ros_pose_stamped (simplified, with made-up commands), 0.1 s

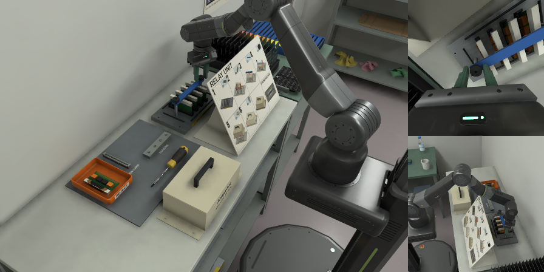R 678 -211 105, -1 0 -100, 44 90 -1, 34. Base. Camera 74 901 934, 34 -66 -68, -87 -50 5
pose: {position: {x: 0.6785, y: -0.2111, z: 0.1050}, orientation: {x: -0.225, y: -0.974, z: 0.002, w: 0.004}}
gripper: {position: 0.0338}
base: {forward: 0.0000, left: 0.0000, turn_left: 0.000}

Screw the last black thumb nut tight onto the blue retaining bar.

pose: {position: {x: 0.6784, y: -0.2118, z: 0.1050}, orientation: {x: -0.225, y: -0.974, z: 0.000, w: 0.001}}
gripper: {position: 0.0000}
